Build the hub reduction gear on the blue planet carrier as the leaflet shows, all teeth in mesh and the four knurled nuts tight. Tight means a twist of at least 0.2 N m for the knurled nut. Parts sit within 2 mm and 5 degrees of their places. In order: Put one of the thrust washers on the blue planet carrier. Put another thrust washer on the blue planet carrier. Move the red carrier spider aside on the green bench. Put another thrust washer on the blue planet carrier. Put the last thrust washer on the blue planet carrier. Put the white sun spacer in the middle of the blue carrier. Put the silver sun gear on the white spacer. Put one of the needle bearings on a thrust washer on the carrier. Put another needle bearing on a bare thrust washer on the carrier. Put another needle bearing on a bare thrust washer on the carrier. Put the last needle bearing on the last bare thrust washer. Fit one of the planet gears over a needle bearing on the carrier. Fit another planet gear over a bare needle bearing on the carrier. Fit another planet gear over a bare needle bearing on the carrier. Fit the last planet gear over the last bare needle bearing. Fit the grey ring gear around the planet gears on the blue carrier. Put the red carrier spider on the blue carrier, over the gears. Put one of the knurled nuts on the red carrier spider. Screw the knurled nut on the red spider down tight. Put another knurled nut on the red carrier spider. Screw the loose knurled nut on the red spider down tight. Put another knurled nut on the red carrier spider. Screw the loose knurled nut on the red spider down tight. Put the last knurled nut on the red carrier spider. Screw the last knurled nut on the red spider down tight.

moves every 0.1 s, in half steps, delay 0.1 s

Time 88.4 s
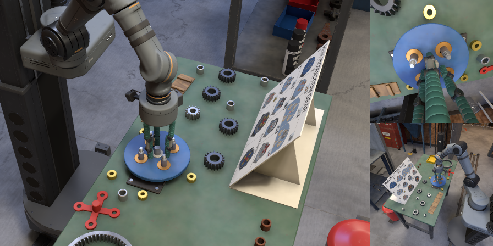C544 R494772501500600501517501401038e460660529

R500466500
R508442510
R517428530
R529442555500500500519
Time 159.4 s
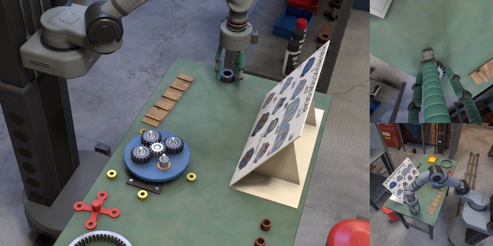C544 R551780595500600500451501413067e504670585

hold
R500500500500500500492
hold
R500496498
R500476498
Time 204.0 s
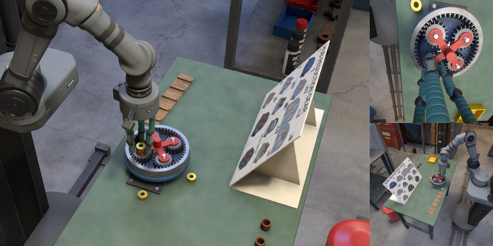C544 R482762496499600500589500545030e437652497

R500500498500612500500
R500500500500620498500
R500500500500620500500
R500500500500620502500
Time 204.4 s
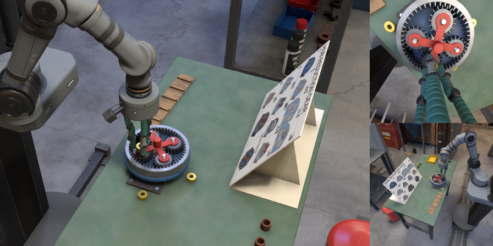C544 R482763496500600500596500472025e436652496

R500500500500620502500
R500500500500620500500
R500500500500620500500
R500500500500620502500
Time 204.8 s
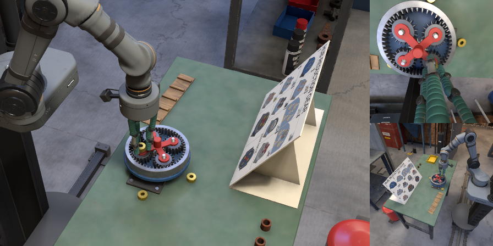C544 R482763496500600501537501407025e436652497

R500500500500620502500
R500500500500618502500
R500500500500618500500e498502498
R500500500498620500500
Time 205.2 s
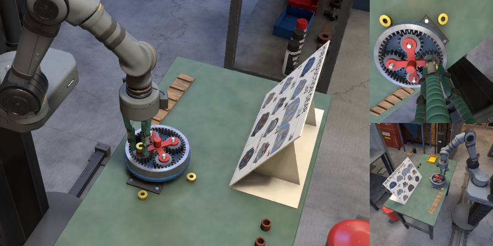C544 R482763496499600501451500413025e437651497

R500500500500618500500
R502500500500620502500
R502500500500620502500
R502500500498620500500
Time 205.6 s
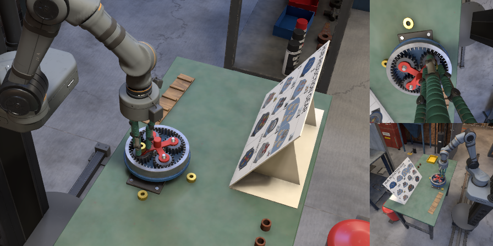C544 R482763496499600501400499495025e438651497

R500500500498620500500
R500500500500620500500
R502500500500620502500
R502500500500620502500e502502500
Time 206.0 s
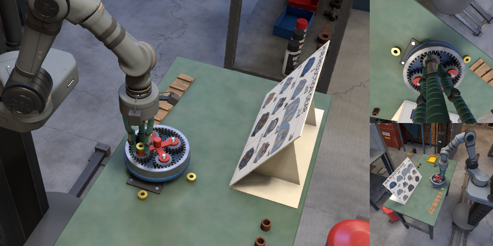C544 R482763496500600501426499568025e438650498

R502500500500618502500
R502500500498612500500
R502500500498572500500
hold
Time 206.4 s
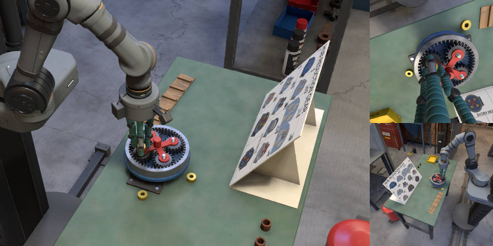C544 R482763496500600500500500600025e438650498

hold
R502500500500500500500
R502500500500492500515
R502500500500450500508
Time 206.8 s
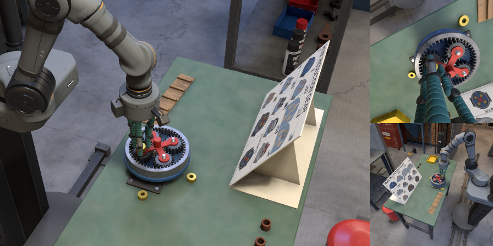C544 R482763496499600500504500600025e438650499

R502500500500404500500
R502500500502382500500
R502500500502378498500
R502500500502378498500
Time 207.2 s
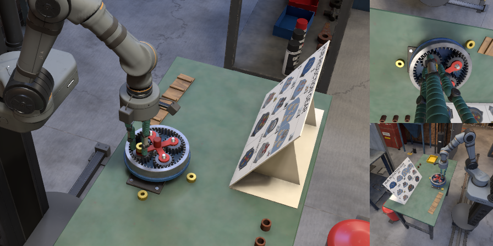C544 R483763496499600501440499580028e438651498

R498500498500378500500
R498500500500380500500
R498500502500380500500
R498500500502380500500
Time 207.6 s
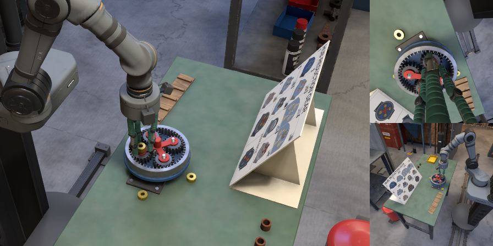C544 R483763496499600500400499501034e438651498

R500500498502382500500
R500500500502382498500
R500500502500380498500
R500500500500380500500
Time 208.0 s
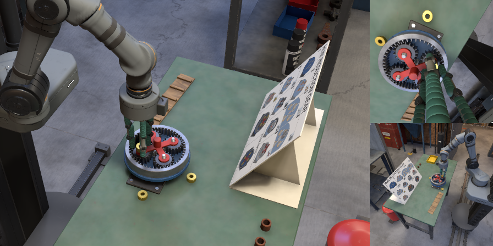C544 R482763496500600501437500422034e437651497

R500500500500382500500
R500500500502382500500
R498500500502380500500
R500500500500380500500
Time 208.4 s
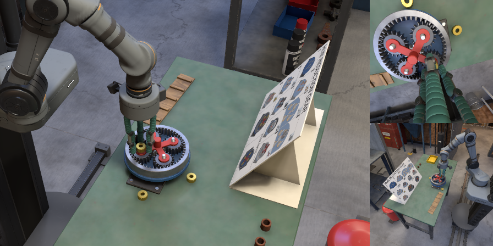C544 R482763496500600501532501405034e437651497

R500500500500380500500
R500500500500380500500
R500500500500382500500
R500500500500382500500
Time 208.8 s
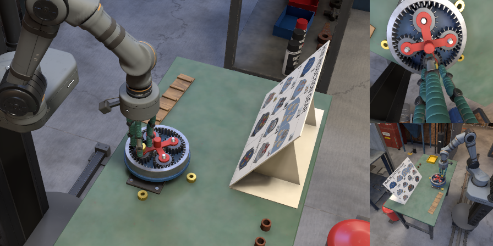C544 R482763496500600500590501456034e437652497

R500500500502382500500
R500500500502380500500e492506494
R500500500500396498487
R498500500500482498500
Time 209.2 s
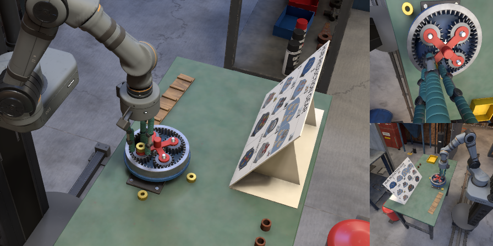C544 R482763496500600501587500549033e436653496

R500498500500570500500
R500500500500612502500
R500500502500620502500
R500500502500622502500
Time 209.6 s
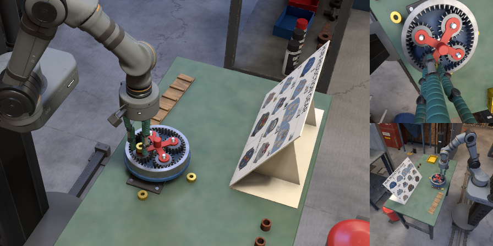C544 R482763496500600500599500483026e436652496

R498500502500620502500
R498500502500620500500
R498500502500620500500
R500500500500620502500
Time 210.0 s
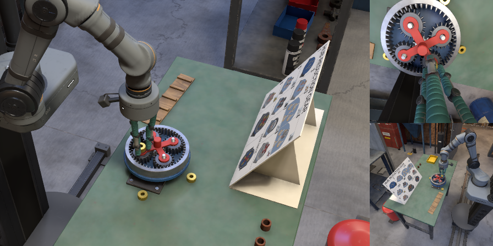C544 R482763496500600500547500412025e436652497

R500500500500618502500
R500500500500620500500
R500500500500620500500e498502498
R500500502500618502500
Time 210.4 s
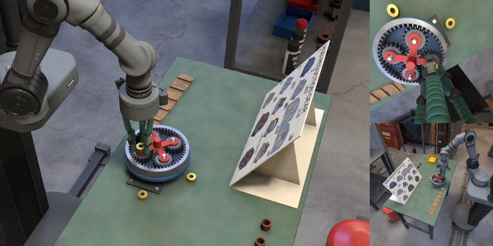C544 R482763496500600500471500404025e437651497

R500500500500620500500
R500500500500620500500
R500500500500620502500
R500500500500620502500
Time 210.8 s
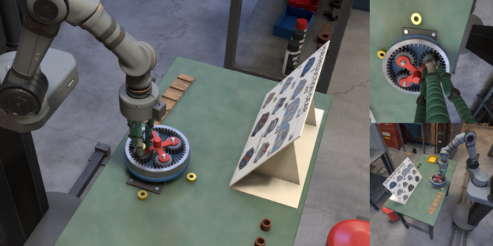C544 R482763496500600501407500462025e437651497

R500500500498620502500
R500500500498620500500
R500500500500620500500e498500498
R500500500500618502500
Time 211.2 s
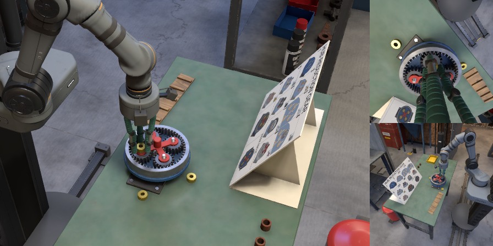C544 R482763496500600501413500550025e438651498

R500500500500620502500
R500500500498620502500
R500498502498612502500
R500498500500568502500
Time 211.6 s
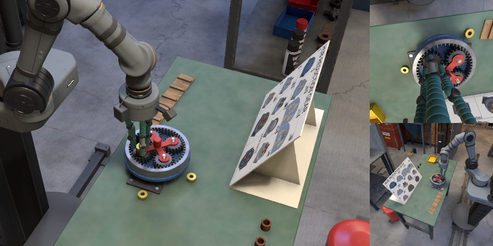C544 R482763496500600500493500600025e438650499

R500498500500526500500
hold
hold
hold
hold
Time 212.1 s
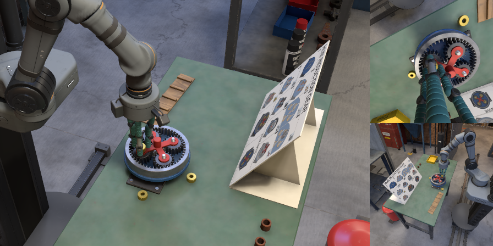C544 R482763496500600501504499600025e438650499

hold
hold
R500496500
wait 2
R500496500500450500515
R500498500500400500508
R500498500500382500500
R498500500502382500500
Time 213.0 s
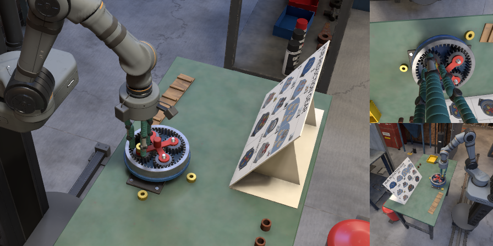C544 R482762496499600500458500591034e438650499

R498502502502380500500
R500502502502380500500
R500500500500380498500
R500500498500380498500
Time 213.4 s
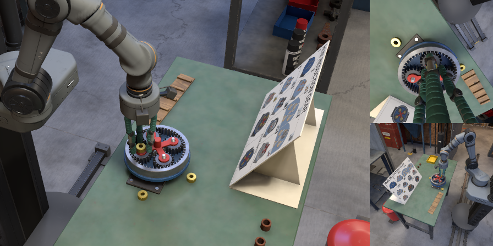C544 R482763496500600500401499512034e438651498

R498500500502382500500
R500500500502382500500e496508492
R500500500500382500500
R498500500500380500500
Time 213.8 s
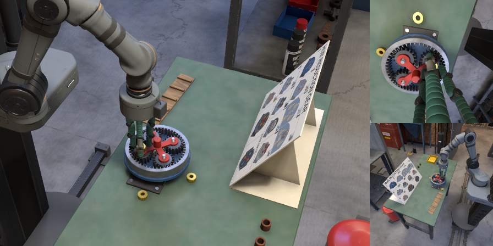C544 R482763496499600500428500431034e437652497

R500500502502380500500
R502500500502382500500
R500498500502380500500
R500498500500380498500
